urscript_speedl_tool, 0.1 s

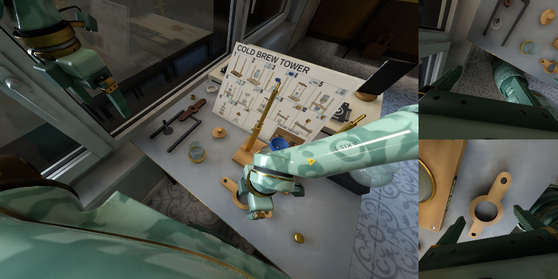R 123 467 95, 0 100 -1, 3 -1 -100, 108. L -246 232 251, 0 100 0, 92 0 -38, 110. Base. Head 22 57. Camera 509, 0 84 55, 100 0 0

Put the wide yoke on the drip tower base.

speedl(in_tool([-0.010, -0.023, 0.078, 0.07, 0.01, 0.01]), a=5) # right
rq_move(6) # right
speedl(in_tool([0.000, 0.000, 0.000, 0.00, 0.00, 0.00]), a=5) # left
rq_move(0) # left
set_base([0.000, 0.000, 0.00])
set_head([0.00, 0.00])
